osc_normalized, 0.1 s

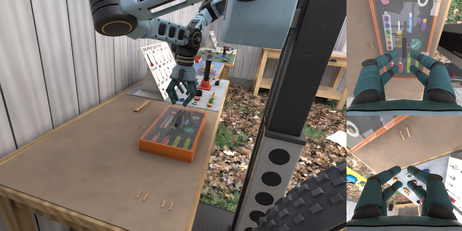R 282 -242 111, -13 -32 -94, 93 -36 0, 12, tips 19 -14 131, 19 14 131, -19 14 131, -19 -14 131. L 240 -3 145, 1 0 -100, -100 -6 -1, 24, tips 18 20 131, 19 -20 131, -19 -20 131, -19 20 131. Base. Camera 36 707 422, 28 -86 -42, -94 -34 8

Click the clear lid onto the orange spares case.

[0.000, 0.000, 0.000, 0.000, 0.000, 0.000, 0.79, 0.000, 0.000, 0.000, 0.000, 0.000, 0.000, 0.000, 0.000, 0.000, 0.000, 0.000, 0.000, 0.000, 0.000, 0.000, 0.000, 0.000, 0.000, 0.57, 0.000, 0.000, 0.000, 0.000, 0.000, 0.000, 0.000, 0.000, 0.000, 0.000, 0.000, 0.000, 0.000, 0.000, 0.000]
